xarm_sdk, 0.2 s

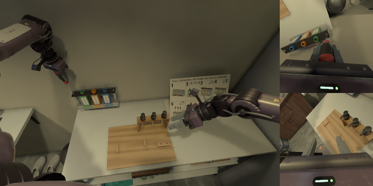R 447 -36 308, -16 73 -67, 91 -16 -38, 56. L 541 587 342, 7 3 -100, 6 100 4, 29. Base. Head 16 47. Camera 132 23 809, 65 19 -73, 28 -96 0
right.set_servo_cartesian([447.0, -35.9, 308.0, -150.2, -39.6, 60.2])
right.set_gripper_position(431)
left.set_servo_cartesian([540.5, 587.1, 342.2, 177.9, 4.0, 176.5])
left.set_gripper_position(222)
base.move(0.0, 0.0, 0.0)
head.move(16.0, 47.0)

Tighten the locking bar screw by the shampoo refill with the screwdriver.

right.set_servo_cartesian([447.5, -35.7, 307.8, -150.1, -39.6, 60.2])
left.set_servo_cartesian([541.4, 587.6, 339.8, 176.1, 2.4, 146.9])
left.set_gripper_position(0)
